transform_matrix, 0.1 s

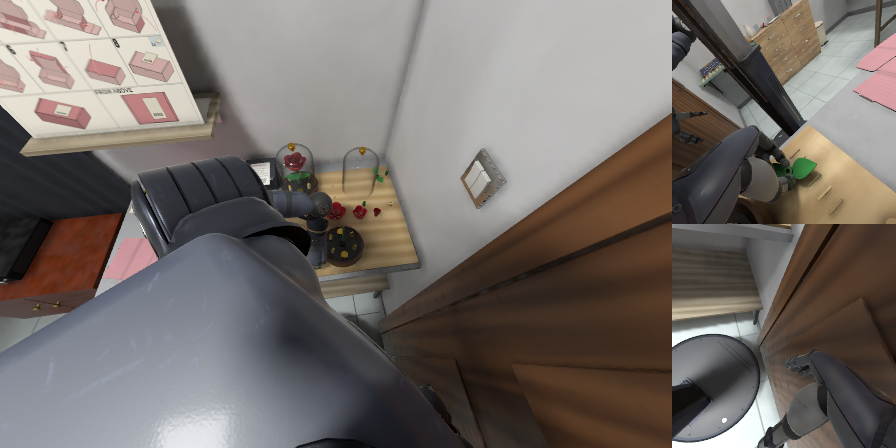R 153 -164 808, -43 0 -90, 89 15 -43, 96, tips 15 -12 123, 21 106 124, 4 106 125, -13 107 122, -28 104 102. L 186 310 824, -8 7 -99, 70 71 0, 2, tips 15 -35 124, 16 -60 125, 7 -43 69, -10 -40 61, -21 -40 55. Base. Head 51 60. Camera 92 52 1537, 31 38 -87, 77 -63 0
right matrix: -0.131 0.893 -0.431 0.153 0.989 0.147 0.004 -0.164 0.067 -0.425 -0.903 0.808; gripper: 0.096; thumb: 0.015 -0.012 0.123; index: 0.021 0.106 0.124; middle: 0.004 0.106 0.125; ring: -0.013 0.107 0.122; little: -0.028 0.104 0.102
left matrix: -0.707 0.703 -0.076 0.186 0.699 0.711 0.073 0.310 0.105 -0.001 -0.994 0.824; gripper: 0.002; thumb: 0.015 -0.035 0.124; index: 0.016 -0.060 0.125; middle: 0.007 -0.043 0.069; ring: -0.010 -0.040 0.061; little: -0.021 -0.040 0.055
base: 0.000 0.000 0.000
head: 0.885 1.051

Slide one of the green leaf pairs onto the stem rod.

left matrix: -0.707 0.703 -0.075 0.185 0.699 0.711 0.073 0.310 0.105 -0.001 -0.994 0.825; gripper: 0.000; thumb: 0.016 -0.041 0.123; index: 0.016 -0.055 0.123; middle: 0.007 -0.043 0.066; ring: -0.010 -0.041 0.059; little: -0.021 -0.041 0.053
head: 0.883 1.050
